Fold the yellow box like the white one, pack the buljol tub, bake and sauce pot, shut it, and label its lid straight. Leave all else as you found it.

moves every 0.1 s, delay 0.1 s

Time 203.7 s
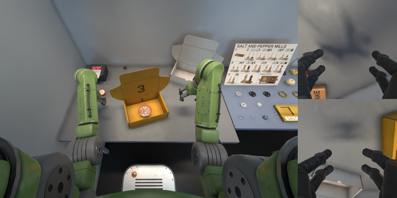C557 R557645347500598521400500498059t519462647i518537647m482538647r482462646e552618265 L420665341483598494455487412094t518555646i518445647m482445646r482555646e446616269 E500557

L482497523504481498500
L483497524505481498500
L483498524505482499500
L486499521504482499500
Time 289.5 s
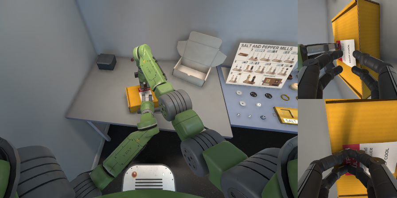C557 R494660378500600501521501402000t518497645i518505645m482505645r482496645e524597306 L498654347498553585501585447018t518517646i518484646m482483646r482517646e447626240 E500557

hold
L501500501
R503508499 L497499499499499500500
R503501499 L489496496497498499500
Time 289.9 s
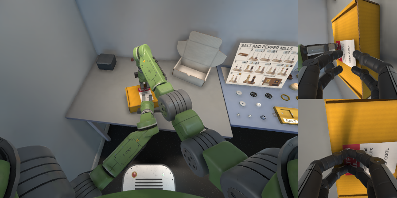C557 R494659377500600501521501402000t518497645i518505645m482505645r482496645e524597306 L498654347498553585501585447018t518517646i518484646m482483646r482517646e446626239 E500557

R502495499 L480494493495496499500
R502488499 L472491489492494499500
R501485494t501528482i500459469 L467489486491493499500e494494488
R502491485 L465489484491493499500e496499489
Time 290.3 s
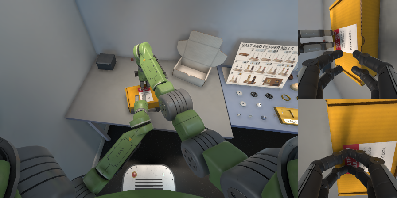C557 R494656376500600500521500402000t518496645i518505646m482505645r482496645e524596304 L488651342494561579506579439018t518517646i518483646m482483646r482517646e444624234 E500557

R504498477500499500500 L464490484490493499500e499503491
R505502471 L465489486490492499500e503504494
R505505473500499500500t500528481e504507486 L466490487491493500500e505505496
R503507485e504508488 L471492488492494500500
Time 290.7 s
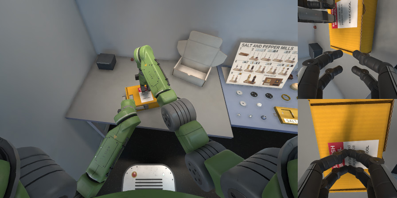C557 R496655367500600500522501402000t519496645i518505646m482505645r482496645e527600297 L473647337487572569515570430018t518517646i518483646m482483646r482517646e443624230 E500557

R502508495t500523485i500464475m500467478r500532478 L478494491494495500500
R501510499t500517490i500472483m500476485r500524485 L488497496496497500500
R500508500t500510494i500481490m500485492r500515492
R500507500t500503497i500491496m500495497r500505497
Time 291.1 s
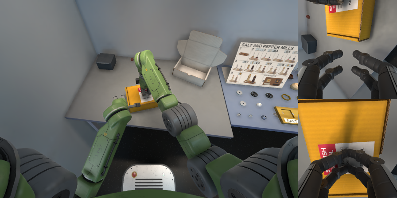C557 R496659364500600500522500403000t519496645i518506646m482505645r482496645e528602294 L465644334485577562519564426018t518517646i518483646m482483646r482517646e445623229 E500557

R501507499t500510494i500482491m500486492r500514492
R501507499t500521487i500468479m500471481r500529481
R501507499t500528482i500460470m500462472r500537472
Rt500528482
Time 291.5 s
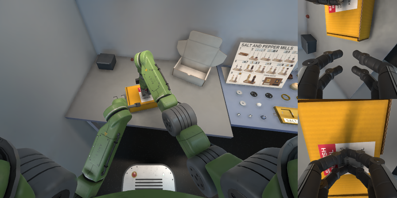C557 R496659365500600501522501403000t519495645i518505645m482506644r482496644e527603295 L465645334484577562519564426018t518517646i518483646m482483646r482517646e445623230 E500557

R501504499t500498502i500500502m500501502r500498503
R501498499t500499502m500500502r500499502
R501493499i500501501m500500501r500499501
R501488499t500513494i500481490m500482491r500518491
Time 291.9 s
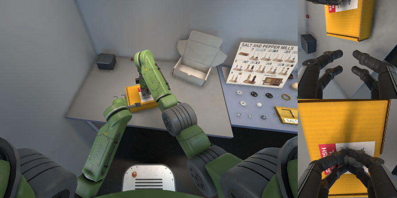C557 R496658365500600500522500403000t519493647i518507647m482507647r482494647e527602294 L465645334484577562519564425018t518517646i518483646m482483646r482517646e445623229 E500557

R501486494t500524485i500465476m500467478r500533478
R504492483t500529480i500459468m500460469r500540469
R506500477m500461470r500539470
R506506478
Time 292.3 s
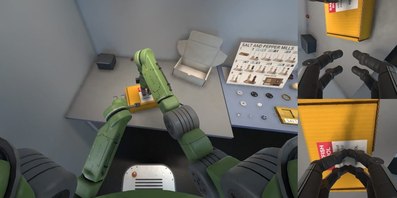C557 R497655360500600501522501403000t519496645i518505646m482505646r482496645e529602291 L465645334484577562519564425018t518517646i518483646m482483646r482517646e445623229 E500557

R504508484
R502510492t500525483i500462471m500463473r500536473
R500510498t500519487i500469479m500471480r500528480
R500509500t500512492i500478487m500480488r500519488
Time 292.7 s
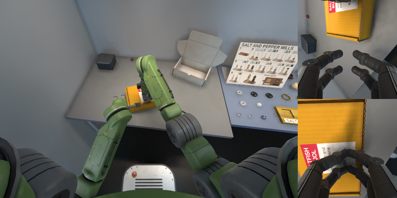C557 R498658355500600500522501403000t519496645i518505646m482505646r482496645e531606286 L465645334484577562519564426018t518517646i518483646m482483646r482517646e445623229 E500557

R500506500t500505496i500488494m500489494r500510494
R501506499t500503498i500492497m500493497r500506497
Rt500515492i500477487m500477487r500522487
Rt500526484i500464473m500464474r500536474
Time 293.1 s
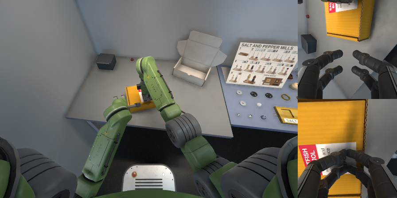C557 R498659356500600501522501403000t519493645i518504645m482506645r482495645e530607286 L465645334484577562519564426018t518517646i518483646m482483646r482517646e445623230 E500557

Rt500528482i500462470m500462471r500538471
Ri500462471
hold
Rt500527483
Rt500528483i500461471m500462472r500538472
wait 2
L501499500
hold
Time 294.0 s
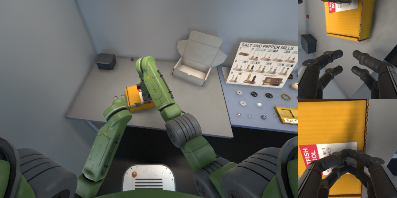C557 R498659356500600501522501403000t519496645i518505645m482505645r482496645e530607286 L465644334484577562519564426018t518517646i518483646m482483646r482517646e445623230 E500557

R501506498
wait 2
R501500499t500525484i500463473m500464474r500535474 Lt500505500i500494500m500495500r500505500
R501494499t500507495i500483490m500484490r500515490 Lt500510500i500489500m500489500r500511500
R501486500t500480502i500516501m500516501r500483501 Lt500515500i500484500m500484500r500516500
R503479501t500471502i500533502m500532502r500467502 Lt500516500i500483500m500483500r500517500
